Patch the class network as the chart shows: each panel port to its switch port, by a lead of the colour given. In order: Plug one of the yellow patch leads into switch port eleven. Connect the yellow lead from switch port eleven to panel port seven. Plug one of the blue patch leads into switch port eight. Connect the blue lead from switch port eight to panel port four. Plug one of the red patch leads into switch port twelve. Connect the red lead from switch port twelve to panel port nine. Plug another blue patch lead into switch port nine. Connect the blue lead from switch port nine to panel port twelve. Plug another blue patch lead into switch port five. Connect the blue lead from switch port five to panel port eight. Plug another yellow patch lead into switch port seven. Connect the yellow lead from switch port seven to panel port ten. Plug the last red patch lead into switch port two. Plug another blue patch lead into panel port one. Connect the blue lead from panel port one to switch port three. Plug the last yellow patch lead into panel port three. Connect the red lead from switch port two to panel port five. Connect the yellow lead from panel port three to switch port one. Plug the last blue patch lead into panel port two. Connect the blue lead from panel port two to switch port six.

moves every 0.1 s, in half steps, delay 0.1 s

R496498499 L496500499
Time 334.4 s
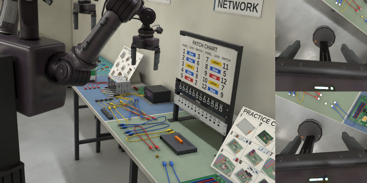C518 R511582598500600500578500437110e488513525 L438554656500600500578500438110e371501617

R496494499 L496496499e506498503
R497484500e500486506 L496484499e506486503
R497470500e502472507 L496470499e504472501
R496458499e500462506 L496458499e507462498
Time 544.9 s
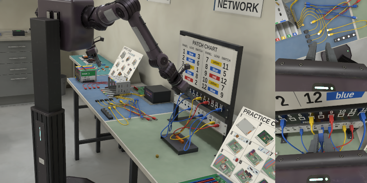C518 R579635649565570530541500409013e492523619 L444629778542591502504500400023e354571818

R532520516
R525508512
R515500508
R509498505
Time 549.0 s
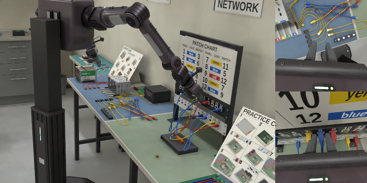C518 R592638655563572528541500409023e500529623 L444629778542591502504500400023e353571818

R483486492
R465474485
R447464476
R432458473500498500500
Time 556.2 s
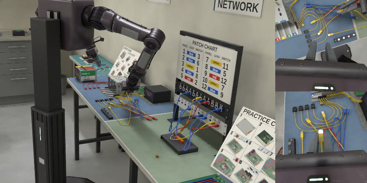C518 R493663756477571567595500532013e523559659 L444629778542591502504500400023e354571818

R559446453500514500500
R551454435500522500500
R544460419501530501500
R540464406501534501500
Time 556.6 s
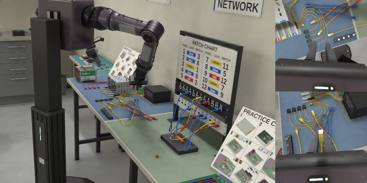C518 R506652742488571570599500516013e517548642 L444629778542591502504500400023e354571818

R538466402501536499500
R538468405500536500500e445448433
R538468405500536500500e438452441
R540466406500536500500e435452449
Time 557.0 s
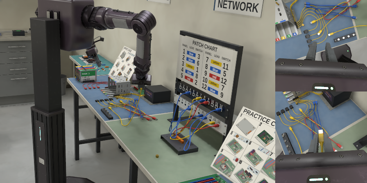C518 R515645720508571570599500489013e504535626 L444629778542591502504500400023e353571818

R539466403500536500500e434448456
R538468402500536500500e433452463
R538468405500538500500
R538466405500538497500
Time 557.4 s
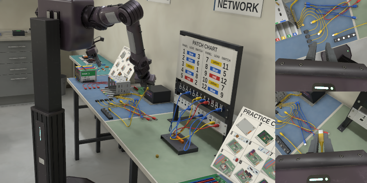C518 R525638699527571565592501461013e489524617 L444629778542591502504500400023e354571818

R538466405499536499500
R540466406500536500500
R541466405500536500500e437470489
R539468403500536500500e446472494
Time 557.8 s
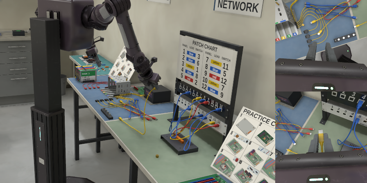C518 R534631677544571555577500437013e475515614 L444629778542591502504500400023e354571818

R538472408501536499500e476468505
R539484413500536500500e505472513
R536518430499534499500e530502509
R535552450499530499500
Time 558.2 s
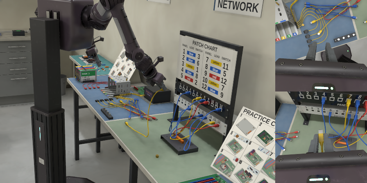C518 R543629659558571541558500418013e475511616 L444629778542591502504500400023e354571818

R534576469500528500500
R537582483500524500500
R544566499499516499500
R552546515499510499500
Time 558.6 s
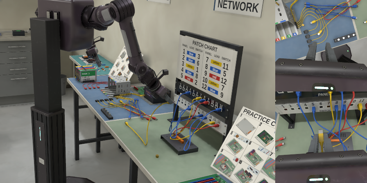C518 R553645655564570531543500410013e487526615 L444629778542591502504500400023e354571818

R558530523 L496500502
R562524527e558528531
R562524524e564520540
R559526519e558524540
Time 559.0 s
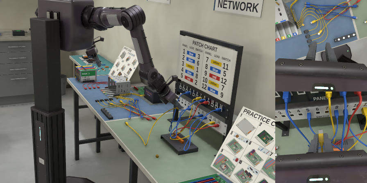C518 R567652660565571529541500409013e499533622 L444629778542591502504500400023e353571818

R555528502e550528537
R548530489e544528540
R539522490e534524534
R531512499e521518522
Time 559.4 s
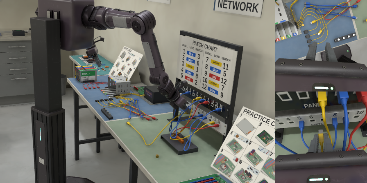C518 R579659660565571529541500409013e509539630 L444629778542591502504500400023e353571818

R521502503
R511498502
R506498503
hold
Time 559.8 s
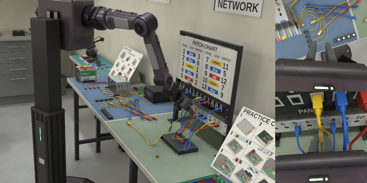C518 R583659661565571529541500409013e510540631 L444629778542591502504500400023e353571818

hold
hold
R501496501
R507494501
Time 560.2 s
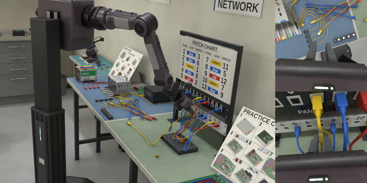C518 R583659661565571529541500409013e510540632 L444629778542591502504500400023e353571818

R511496502
R512498505
R512498505
R512498505
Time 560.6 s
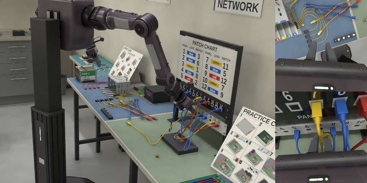C518 R586659662565570529541500409013e511541632 L444629778542591502504500400023e353571818

R512498505
R512496505
R510498504500500500500
hold
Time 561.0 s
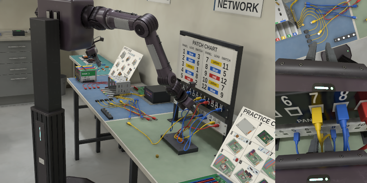C518 R587659662564571529541500409013e511541633 L444629778542591502504500400023e353571818

hold
hold
hold
hold
